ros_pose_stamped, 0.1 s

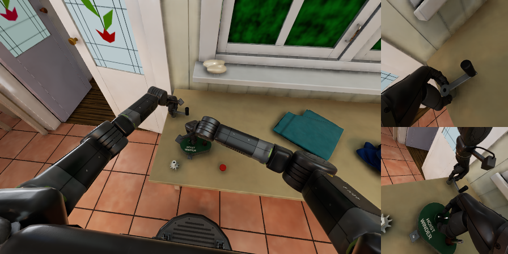R 483 56 63, 0 0 -100, 85 52 0, 15, tips 15 25 124, 15 68 125, 6 43 74, -10 40 66, -21 39 60. L 675 185 40, 0 0 -100, -99 17 0, 24, tips 17 -27 124, 24 -66 125, 7 -66 125, -10 -43 56, -22 -42 51. Base. Head 7 51. Camera 76 10 679, 61 8 -79, 12 -99 0
right_pose: {position: {x: 0.4829, y: 0.0560, z: 0.0632}, orientation: {x: 0.488, y: 0.873, z: -0.002, w: 0.001}}
right_gripper: {position: 0.0151}
right_thumb: {thumb_x: 0.0150, thumb_y: 0.0254, thumb_z: 0.1243}
right_index: {index_x: 0.0150, index_y: 0.0677, index_z: 0.1253}
right_middle: {middle_x: 0.0063, middle_y: 0.0432, middle_z: 0.0744}
right_ring: {ring_x: -0.0100, ring_y: 0.0401, ring_z: 0.0659}
right_little: {little_x: -0.0213, little_y: 0.0393, little_z: 0.0596}
left_pose: {position: {x: 0.6747, y: 0.1849, z: 0.0397}, orientation: {x: 0.643, y: -0.766, z: -0.001, w: 0.002}}
left_gripper: {position: 0.0237}
left_thumb: {thumb_x: 0.0165, thumb_y: -0.0271, thumb_z: 0.1243}
left_index: {index_x: 0.0236, index_y: -0.0657, index_z: 0.1252}
left_middle: {middle_x: 0.0071, middle_y: -0.0659, middle_z: 0.1250}
left_ring: {ring_x: -0.0103, ring_y: -0.0431, ring_z: 0.0556}
left_little: {little_x: -0.0219, little_y: -0.0415, little_z: 0.0510}
base: {forward: 0.0000, left: 0.0000, turn_left: 0.000}
head: {pan: 0.121, tilt: 0.889}

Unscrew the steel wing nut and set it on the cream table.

right_pose: {position: {x: 0.4829, y: 0.0554, z: 0.0622}, orientation: {x: 0.488, y: 0.873, z: -0.002, w: 0.001}}
right_gripper: {position: 0.0140}
right_thumb: {thumb_x: 0.0151, thumb_y: 0.0282, thumb_z: 0.1246}
right_index: {index_x: 0.0148, index_y: 0.0653, index_z: 0.1253}
right_middle: {middle_x: 0.0063, middle_y: 0.0433, middle_z: 0.0746}
right_ring: {ring_x: -0.0101, ring_y: 0.0402, ring_z: 0.0652}
right_little: {little_x: -0.0211, little_y: 0.0393, little_z: 0.0597}
left_pose: {position: {x: 0.6747, y: 0.1849, z: 0.0389}, orientation: {x: 0.643, y: -0.766, z: -0.002, w: 0.002}}
left_gripper: {position: 0.0086}
left_thumb: {thumb_x: 0.0187, thumb_y: -0.0563, thumb_z: 0.1141}
left_index: {index_x: 0.0221, index_y: -0.0520, index_z: 0.1204}
left_middle: {middle_x: 0.0060, middle_y: -0.0502, middle_z: 0.1183}
left_ring: {ring_x: -0.0104, ring_y: -0.0433, ring_z: 0.0551}
left_little: {little_x: -0.0214, little_y: -0.0413, little_z: 0.0518}
base: {forward: 0.0001, left: -0.0001, turn_left: 0.000}
head: {pan: 0.119, tilt: 0.889}
